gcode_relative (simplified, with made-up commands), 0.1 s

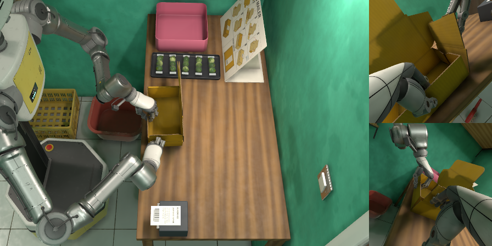R 563 -141 889, 5 29 -96, 18 94 30, 104, tips 9 -10 133, 25 112 135, 6 113 135, -12 114 131. L 526 69 846, 9 -1 -100, -99 14 -9, 0, tips 17 -42 133, 23 -57 135, 6 -53 134, -11 -51 130. Base. Camera 668 -899 2418, 1 52 -85, 100 4 4

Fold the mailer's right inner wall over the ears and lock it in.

T2 G91 G1 X0.0 Y0.0 Z0.0 A0.0 B0.0 C0.0 S0.6
